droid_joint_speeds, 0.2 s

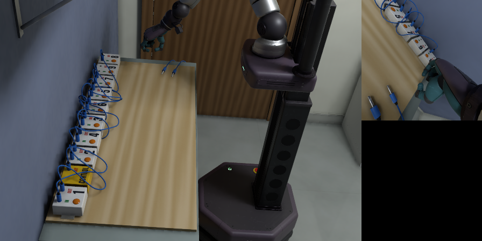R joints 58 48 37 109 25 -1 -82, 533 -173 103, 5 -12 -99, 96 26 2, 11, tips 17 29 106, 17 66 108, 6 43 74, -10 40 66, -22 39 59. Torso joints 795. Base. Camera 455 1613 1111, -4 -79 -61, -100 -1 7

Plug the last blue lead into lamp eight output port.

[0.53, 0.11, 0.23, 0.24, 0.26, -0.07, 0.35, 0.89, 0.000, 0.000, 0.000, 0.000, 0.000, 0.000, 0.000, 0.000, 0.000, 0.000, 0.000, 0.000, 0.000, 0.000, 0.000, 0.000, 0.000, 0.000, 0.00]
